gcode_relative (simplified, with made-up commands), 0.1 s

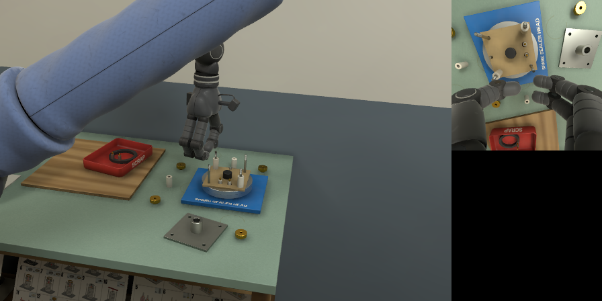R 430 -651 113, -6 3 -100, -81 58 7, 19, tips 0 -21 159, 15 20 160, -15 20 160. Base. Camera -600 -508 620, 89 -17 -43, -17 -98 4

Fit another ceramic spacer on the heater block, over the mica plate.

G91 G1 X10.7 Y18.6 Z-11.7 A-0.2 B-0.4 C3.0 S19.1
